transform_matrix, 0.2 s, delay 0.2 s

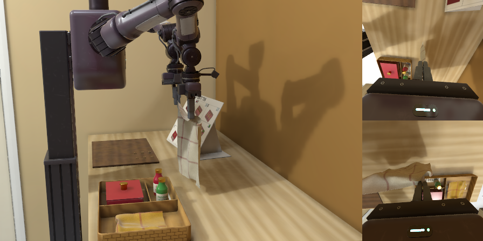R 353 -164 294, 0 0 -100, -1 -100 0, 2. L 353 74 306, 1 -14 -99, 100 -1 1, 2. Base. Camera 5 -1583 573, 21 96 -20, 98 -22 -1
right matrix: 1.000 -0.005 0.001 0.353 -0.005 -1.000 -0.001 -0.164 0.001 0.001 -1.000 0.294; gripper: 0.002
left matrix: 0.011 1.000 0.008 0.353 0.990 -0.010 -0.142 0.074 -0.142 0.009 -0.990 0.306; gripper: 0.002
base: 0.000 0.000 0.000

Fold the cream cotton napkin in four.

right matrix: 1.000 -0.005 0.001 0.360 -0.005 -1.000 -0.002 -0.171 0.002 0.002 -1.000 0.254; gripper: 0.004
left matrix: 0.012 1.000 0.008 0.360 0.990 -0.011 -0.143 0.067 -0.143 0.010 -0.990 0.274; gripper: 0.003
